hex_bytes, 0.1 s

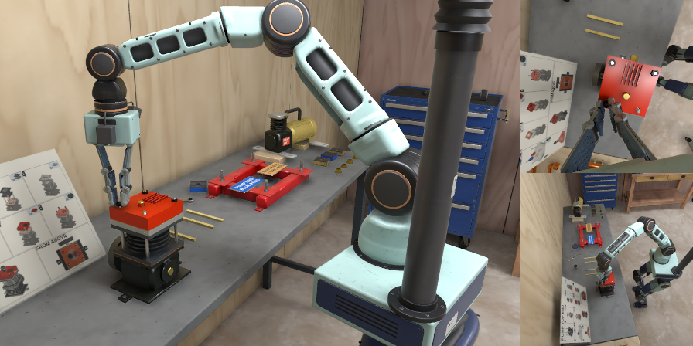R -297 380 894, -1 100 0, 100 1 -3, 12. Base. Camera 605, 1 34 94, 100 -2 0

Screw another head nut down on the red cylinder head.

8008008008097FAAAEFFF800800800
